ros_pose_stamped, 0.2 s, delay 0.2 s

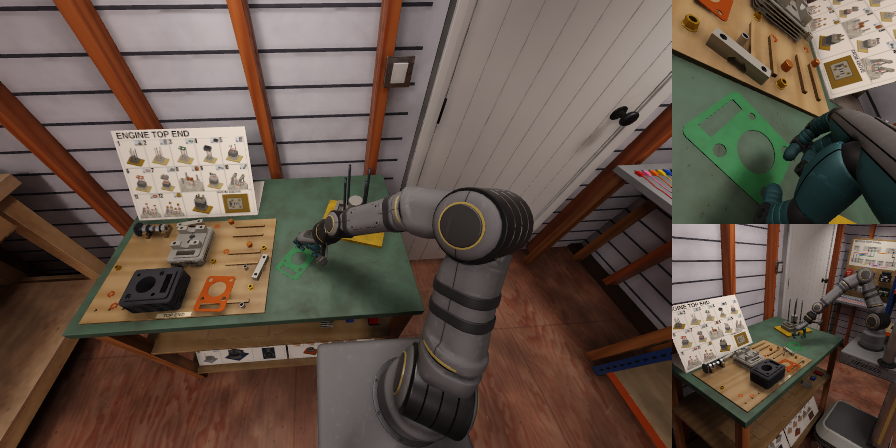R 435 211 37, 1 0 -100, 58 82 0, 16, tips 14 19 91, 14 59 92, 5 36 62. Base. Camera 17 154 656, 65 -4 -76, -6 -100 0
pose: {position: {x: 0.4354, y: 0.2108, z: 0.0374}, orientation: {x: 0.302, y: 0.953, z: 0.000, w: 0.003}}
gripper: {position: 0.0157}
thumb: {thumb_x: 0.0137, thumb_y: 0.0193, thumb_z: 0.0906}
index: {index_x: 0.0140, index_y: 0.0589, index_z: 0.0919}
middle: {middle_x: 0.0055, middle_y: 0.0362, middle_z: 0.0620}
base: {forward: 0.0000, left: 0.0000, turn_left: 0.000}

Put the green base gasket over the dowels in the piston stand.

pose: {position: {x: 0.4228, y: 0.2199, z: 0.0204}, orientation: {x: 0.302, y: 0.953, z: 0.000, w: 0.003}}
gripper: {position: 0.0152}
index: {index_x: 0.0141, index_y: 0.0590, index_z: 0.0918}
middle: {middle_x: 0.0055, middle_y: 0.0364, middle_z: 0.0617}
